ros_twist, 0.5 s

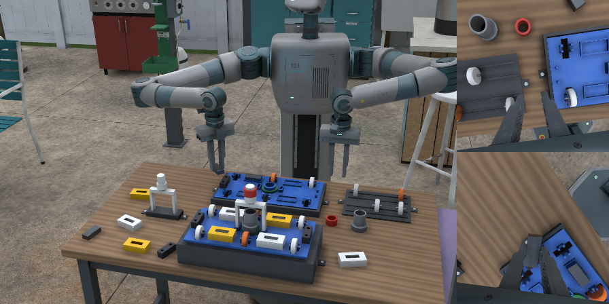R 448 -334 94, -1 0 -100, -55 84 1, 25. L 512 90 111, 0 0 -100, -17 -98 0, 32. Base. Camera 2179 -74 994, -89 -11 -44, -11 99 -4

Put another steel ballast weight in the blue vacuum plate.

right_twist: {linear: {x: 0.095, y: 0.212, z: -0.001}, angular: {x: 0.00, y: -0.01, z: 0.61}}
right_gripper: {position: 0.015}
left_twist: {linear: {x: 0.108, y: 0.189, z: -0.027}, angular: {x: 0.00, y: 0.00, z: 0.00}}
left_gripper: {position: 0.032}
cmd_vel: {linear: {x: 0.000, y: 0.000}, angular: {z: 0.000}}
